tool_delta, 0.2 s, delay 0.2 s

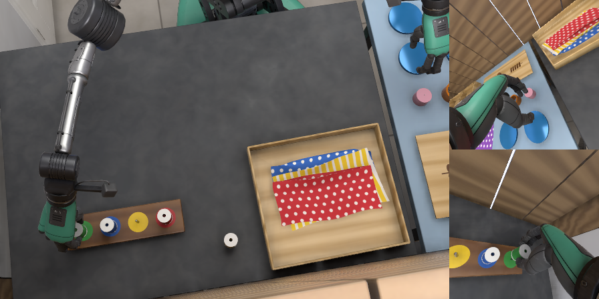R -324 1237 118, 0 100 0, -24 0 -97, 23, tips 15 26 124, 24 65 126, 6 65 125, -10 43 56, -22 41 51. L 466 1204 525, 0 100 1, -30 -1 95, 46, tips 15 -16 124, 24 -77 125, 6 -77 125, -10 -40 66, -21 -39 59. Base. Camera 1327, 1 97 24, 100 -1 0

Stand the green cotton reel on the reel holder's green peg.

R496496505500500500485t502521494i498487496m500491497r500500500l501500500 L500500500500500500501t500500500r500500500l501500500 B500500500
